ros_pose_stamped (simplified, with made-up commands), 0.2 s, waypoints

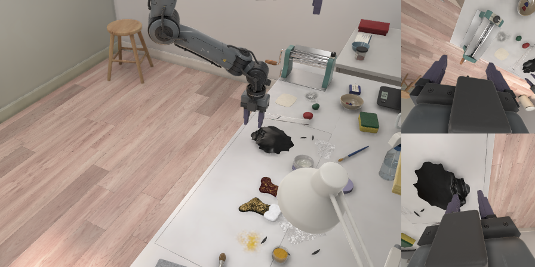R 285 -118 63, 1 0 -100, -98 19 -1, 43. L 482 415 327, 0 0 -100, 0 -100 0, 94. Base. Camera 337 -1269 909, -17 77 -62, 98 21 -1
right_pose: {position: {x: 0.2846, y: -0.1176, z: 0.0633}, orientation: {x: -0.635, y: 0.773, z: -0.003, w: 0.003}}
right_gripper: {position: 0.0433}
left_pose: {position: {x: 0.4819, y: 0.4155, z: 0.3268}, orientation: {x: 1.000, y: 0.000, z: 0.000, w: 0.000}}
left_gripper: {position: 0.0940}
base: {forward: 0.0000, left: 0.0000, turn_left: 0.000}

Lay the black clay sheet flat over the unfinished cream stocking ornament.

right_pose: {position: {x: 0.2561, y: -0.1062, z: 0.1213}, orientation: {x: -0.636, y: 0.771, z: -0.003, w: 0.002}}
right_gripper: {position: 0.0939}
left_pose: {position: {x: 0.4816, y: 0.4153, z: 0.3263}, orientation: {x: 1.000, y: 0.000, z: 0.000, w: 0.000}}
base: {forward: 0.0001, left: -0.0006, turn_left: 0.000}
